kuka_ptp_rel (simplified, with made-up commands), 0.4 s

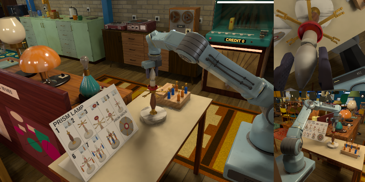R joints -22 54 -62 74 18 94 141, 655 -82 291, -1 0 -100, -46 -89 0, 45. Torso joints 526. Camera 113 850 760, 52 -71 -47, -82 -56 -6

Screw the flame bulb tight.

PTP_REL {A1 5.95, A2 -3.13, A3 12.90, A4 -4.45, A5 -8.06, A6 -3.98, A7 -33.00}
